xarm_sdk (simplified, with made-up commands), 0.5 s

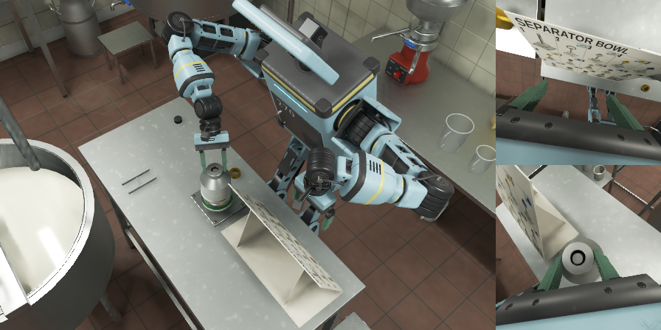R 454 -8 202, 29 50 -82, 86 -50 -1, 56. L 380 360 334, 0 0 -100, 0 -100 0, 110. Base. Camera 933 771 1411, -38 -47 -79, -79 61 1
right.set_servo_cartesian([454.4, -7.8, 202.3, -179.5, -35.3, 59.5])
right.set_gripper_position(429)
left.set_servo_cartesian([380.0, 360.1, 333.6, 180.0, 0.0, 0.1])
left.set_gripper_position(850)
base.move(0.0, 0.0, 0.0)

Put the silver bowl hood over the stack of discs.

right.set_servo_cartesian([454.1, -8.7, 167.1, -179.4, -35.2, 59.4])
right.set_gripper_position(323)
left.set_servo_cartesian([380.0, 359.9, 333.5, 180.0, 0.0, 0.1])
base.move(0.1, 0.2, 0.0)
